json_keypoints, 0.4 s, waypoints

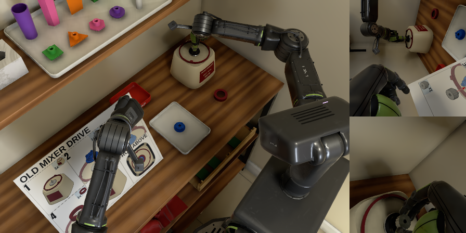R 588 -426 165, 1 1 -100, 55 -84 0, 17, tips 16 30 124, 24 62 125, 6 62 125, -10 40 62, -21 40 56. L 516 61 305, 68 -8 -72, 11 99 0, 31, tips 15 -15 124, 15 -78 125, 6 -44 74, -10 -40 66, -21 -39 60. Base. Camera 65 409 1144, 33 -44 -84, -79 -61 1
{"right": {"points": [587.4, -426.9, 284.9, 578.1, -410.5, 164.9, 598.4, -441.5, 164.8], "thumb": [16.2, 29.9, 124.0], "index": [23.7, 62.1, 125.2], "middle": [6.0, 61.6, 124.9], "ring": [-9.9, 40.2, 62.3], "little": [-20.9, 39.6, 56.3]}, "left": {"points": [433.9, 70.7, 392.0, 518.9, 86.8, 304.9, 513.3, 36.1, 305.0], "thumb": [15.1, -15.1, 124.4], "index": [15.1, -78.5, 125.5], "middle": [6.2, -43.7, 74.2], "ring": [-9.6, -40.4, 66.3], "little": [-21.3, -39.0, 59.5]}, "base": [0.0, 0.0, 0.000]}

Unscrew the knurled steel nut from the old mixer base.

{"right": {"points": [587.5, -428.0, 286.3, 578.0, -424.8, 166.2, 599.9, -428.6, 166.4], "thumb": [16.0, 44.0, 119.5], "index": [22.6, 55.5, 123.1], "middle": [6.0, 55.2, 121.8], "ring": [-9.9, 40.6, 58.1], "little": [-21.1, 40.2, 53.7]}, "left": {"points": [435.0, 70.9, 391.3, 519.7, 86.7, 304.1, 514.3, 36.6, 304.3], "thumb": [15.3, -15.7, 124.3], "index": [15.1, -78.6, 125.5], "middle": [6.5, -43.7, 74.5], "ring": [-9.8, -39.8, 66.2], "little": [-21.1, -39.0, 59.7]}, "base": [-0.3, 0.2, 0.000]}
